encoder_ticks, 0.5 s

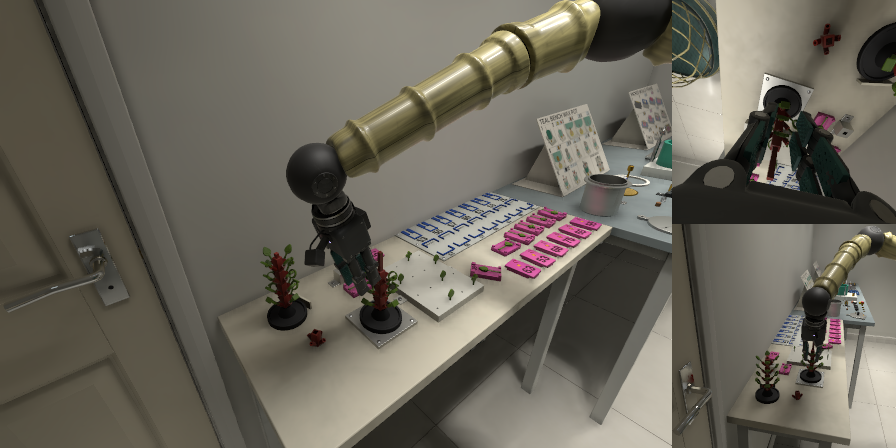R joints 106 -2 62 75 -73 -85 -18, 770 161 144, 0 -32 -95, 100 -4 1, 27. Torso joints 664. Camera 400 473 506, 72 -52 -46, -61 -79 -7
3249,2025,2749,2905,1221,1081,1848,27,664

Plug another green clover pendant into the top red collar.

3251,2022,2754,2902,1223,1075,1848,30,665
